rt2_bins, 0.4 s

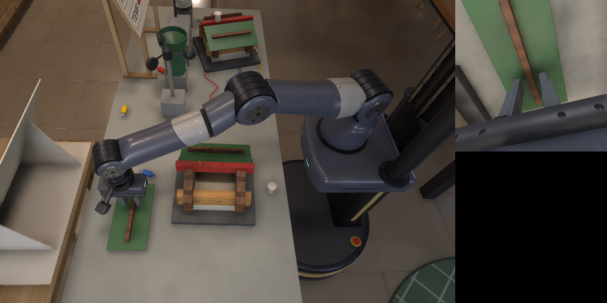R 705 213 39, 0 -1 -100, 100 -1 0, 28. Base. Camera 485 591 839, -6 -57 -82, -100 3 5

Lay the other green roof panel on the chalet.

0 128 128 118 128 128 128 190 128 128 128
